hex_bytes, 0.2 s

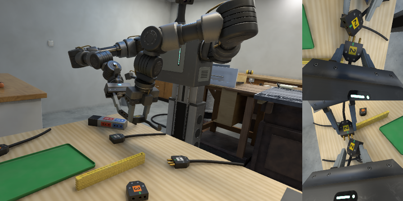R -90 233 785, 39 64 -66, -86 -1 -52, 40. L -32 241 710, -13 97 23, 84 -2 54, 50. Base. Camera 368, 2 24 97, 100 -8 0

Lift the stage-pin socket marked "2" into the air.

7F87FF7FE800801815FDE800800800800800800A4B800800800
